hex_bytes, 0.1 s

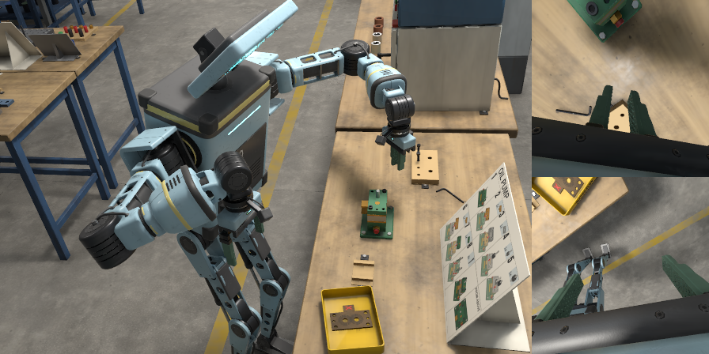R -148 876 943, -1 100 0, -52 0 -85, 110. L 306 1058 1455, 0 100 1, -44 -1 90, 23. Base. Camera 1196, -7 59 81, 99 11 0

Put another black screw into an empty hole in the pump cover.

8008008008008008000007338448218118155C3CB2800800800
